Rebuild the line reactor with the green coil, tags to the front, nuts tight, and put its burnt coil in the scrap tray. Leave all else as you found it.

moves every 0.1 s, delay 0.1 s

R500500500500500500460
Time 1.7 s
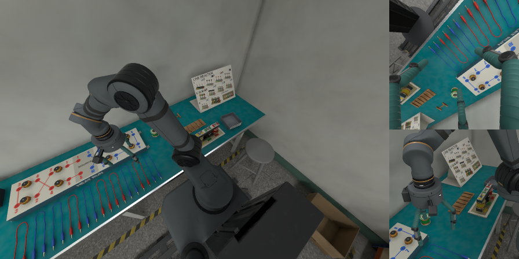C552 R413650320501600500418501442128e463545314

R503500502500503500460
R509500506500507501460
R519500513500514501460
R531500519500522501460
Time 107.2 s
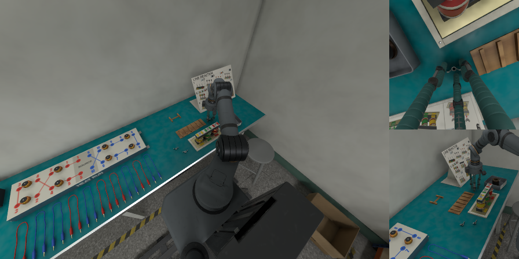C552 R529703433500600500438500422038e532597383

R500500500500500500500
hold
R500500500
hold
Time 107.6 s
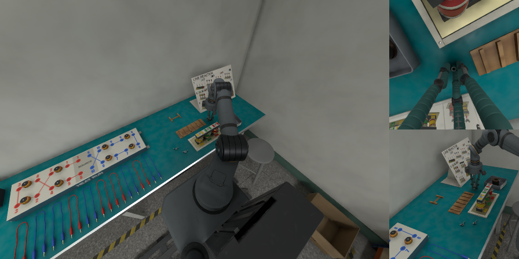C552 R529703433500600500438500422018e532598383

hold
hold
R500499500
R500495500
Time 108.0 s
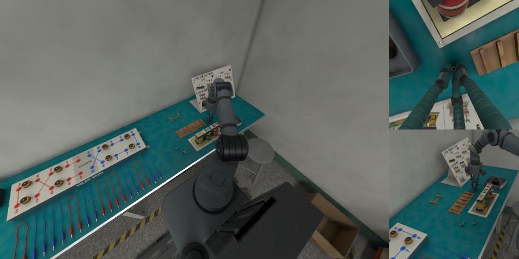C552 R529703433500600500438500422016e532598383

R500489500500498500500
R500480499500490500500
R500471497500480500500
R501461491499471500500
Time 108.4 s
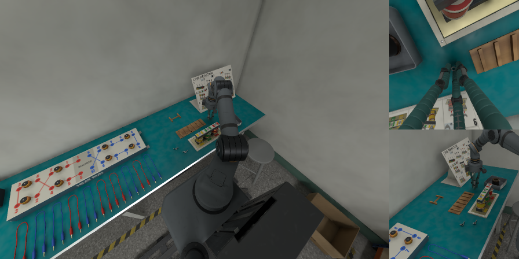C552 R529699433500600500443500418016e532594382

R501456484499466500500
R502458475499464499500
R503464467499463499500
R504473459499462500500
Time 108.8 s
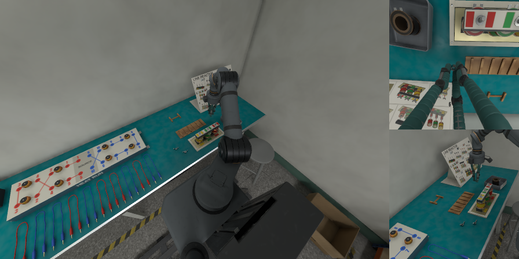C552 R530681427500600501488501401016e533578374

R505482455498463500500
R505490455498466500500e510477468
R504496459499470500500e509482471
R502501471499478500500e505490482
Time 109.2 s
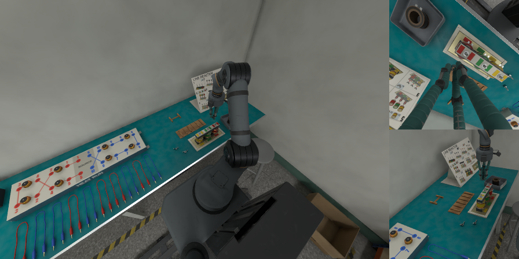C552 R532672409500600501541500409016e537564360

R501504484499487500500e503499493
R500505494499494500500e501501499
R500503498499498500500
hold
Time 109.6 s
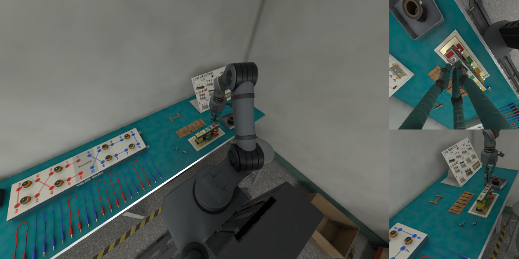C552 R533673400500600500561500421016e539562354

hold
hold
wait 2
R507501500
R513502500
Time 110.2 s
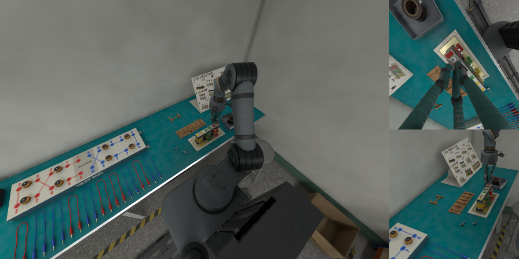C552 R532673400500600500561500421016e539562355

R511503500
R504503500
R499503500
R499504500
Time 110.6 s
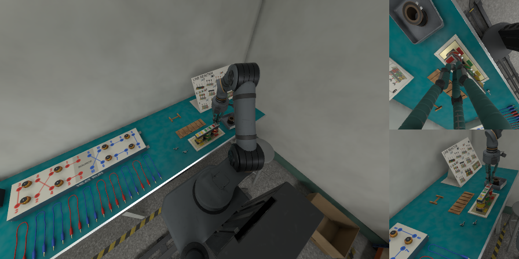C552 R536674400500600500561500421016e541562355

R500505500
R501506500500503500500
R500505500500517500500
R500504500500533500500
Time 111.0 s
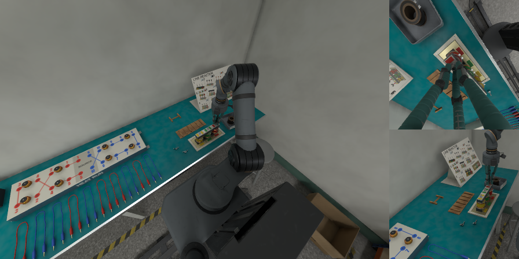C552 R536676400500600500560500420016e541563356

R500502500501545500500
R500501500500552500500
R500501500500555500500
R500501500500555500500e500501499
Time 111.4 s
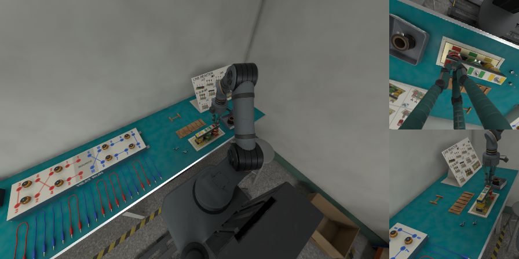C552 R536677400500600500502500400016e540563357

R500501500500555500500
R500500501500555500500
R500499501500555501500
R500497501501554501500
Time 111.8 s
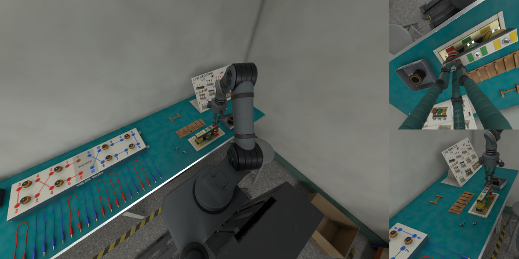C552 R535677400501600500427500431016e540563357

R500496501500549501500
R500495501500541501500
R500495500501524500500
R501495500501508500500
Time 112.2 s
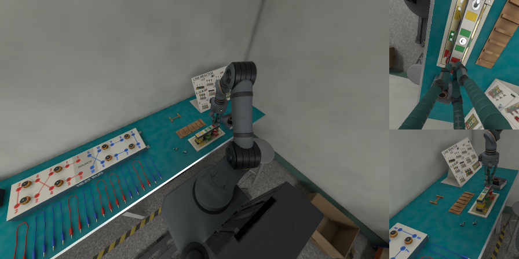C552 R535677400500600499400500496016e539562357

hold
hold
R500495500501500500511
hold
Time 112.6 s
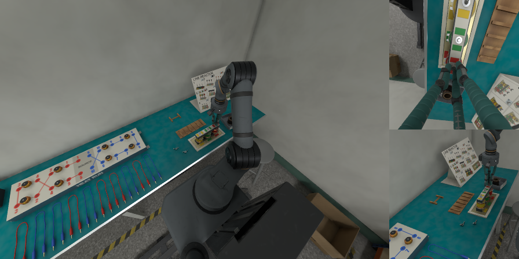C552 R535677400500600499400500504016e539562357

hold
hold
R500501500499500500500
hold
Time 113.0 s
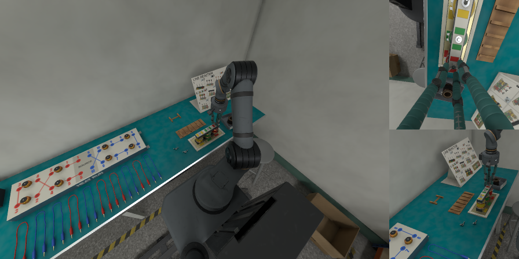C552 R535676401500600500400500504027e539561357

R500498499
R501494499
R501490500
R501489500
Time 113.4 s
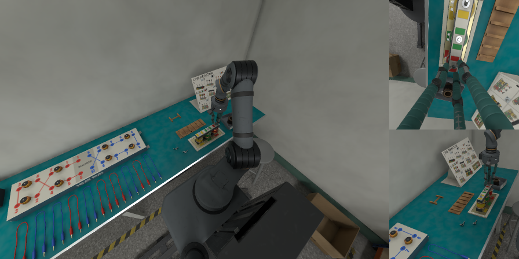C552 R536674400500600500400500504027e539561356

R500492500
hold
hold
hold
R504499505500500500473
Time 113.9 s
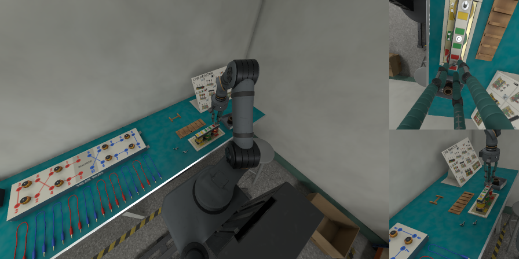C552 R536671400500600500400500504027e539559355

R507499510
R508501512
R507503511
R506506506e505509504
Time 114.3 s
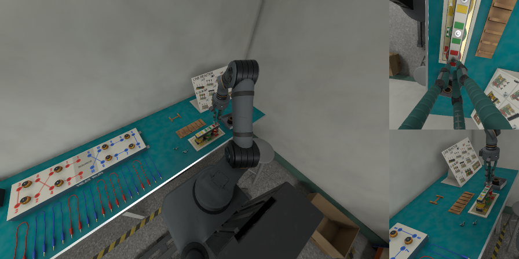C552 R538671404500600500400500504013e540561357

R505509499
R508508490500496500500
R510506483500492500500
R502503479501490500500
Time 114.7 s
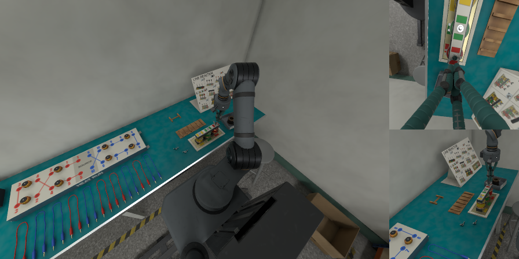C552 R541674404500600499400500501002e542563358

R491501479500490500500
R483500481499490500500
R478500487499490500500
R477500500499491500500
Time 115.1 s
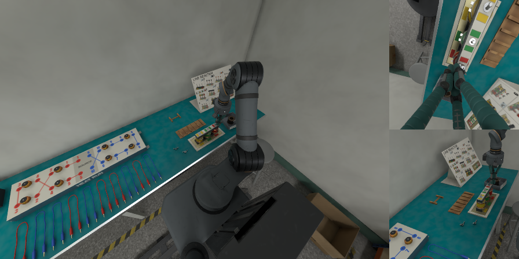C552 R538675395500600500401500487002e542560353

R479500511499491500500
R485500520500490501500
R491501524501490501500
R502500524501490500500
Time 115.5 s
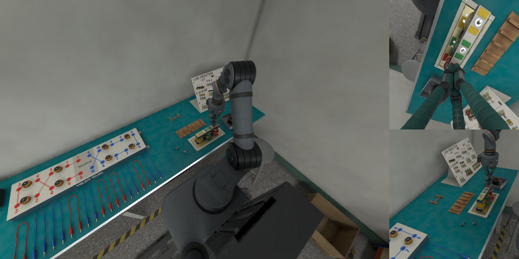C552 R530675398500600499404500473002e537561356

R512500520500490500500
R520500513501490500500
R525500504501491499500
R526500494501491499500
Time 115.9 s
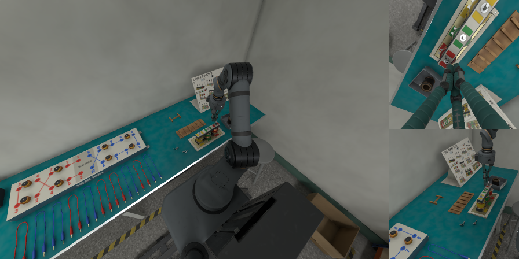C552 R534675406500600499409499458002e539564360

R522500487500490500500
R510500481500490500500
R499500476500491500500
R490500476499491500500
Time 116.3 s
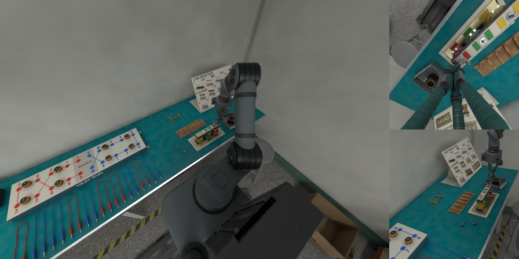C552 R542675402500600500416500445002e543563356

R484500480499490500500
R480500492499490500500
R477501503499490500500
R477501513500490500500
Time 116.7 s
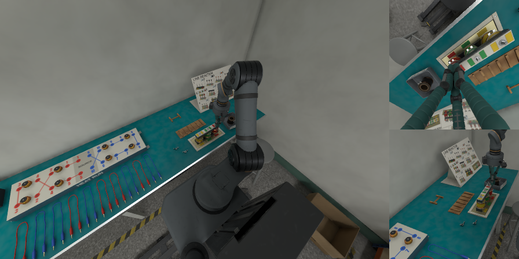C552 R536675394500600500425500434002e540559353

R482500519500490500500
R493500523500490500500
R505500523500491500500
R515500520501491500500
